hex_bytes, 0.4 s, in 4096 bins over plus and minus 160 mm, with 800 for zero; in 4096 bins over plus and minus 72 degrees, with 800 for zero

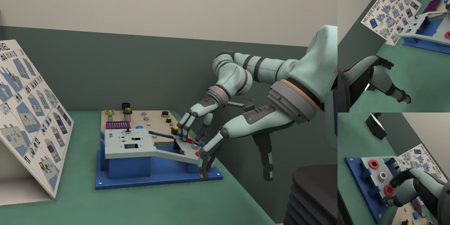R 76 252 610, -25 97 -6, -80 -24 -55, 36, tips 12 14 104, 20 64 105, 5 62 105. L 114 190 333, 0 100 0, 100 0 -2, 81, tips 13 10 103, 17 -88 105, 3 -88 105. Base. Camera 294, 2 29 96, 100 -7 0

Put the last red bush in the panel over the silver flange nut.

7F780579E8008008008B47FE81D8008017DF800800800800800800800800800800000800800800800800800800800800800800800
